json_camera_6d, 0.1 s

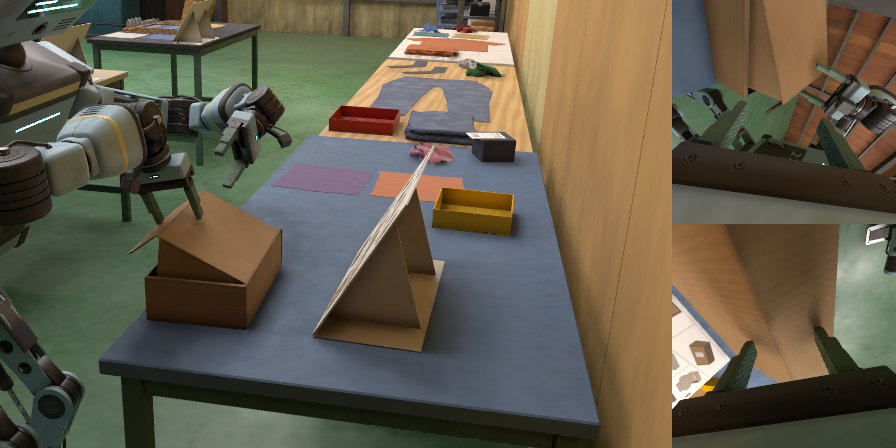R -301 -19 1496, 23 77 60, -97 12 22, 71. L -237 -122 1674, -35 72 -60, -7 -66 -75, 87. Base. Camera 662, 3 -94 -34
{"right": {"position": [-0.301, -0.019, 1.496], "rotation": [-0.099, 0.627, -0.773, -0.968, 0.119, 0.220], "gripper": 0.071}, "left": {"position": [-0.237, -0.122, 1.674], "rotation": [0.933, 0.227, -0.280, -0.066, -0.658, -0.750], "gripper": 0.087}, "base": [0.000, 0.000, 0.000]}

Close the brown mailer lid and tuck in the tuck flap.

{"right": {"position": [-0.298, -0.020, 1.497], "rotation": [-0.135, 0.627, -0.767, -0.979, 0.034, 0.200], "gripper": 0.079}, "left": {"position": [-0.210, -0.124, 1.669], "rotation": [0.942, 0.210, -0.262, -0.092, -0.590, -0.802], "gripper": 0.092}, "base": [0.000, 0.000, 0.000]}
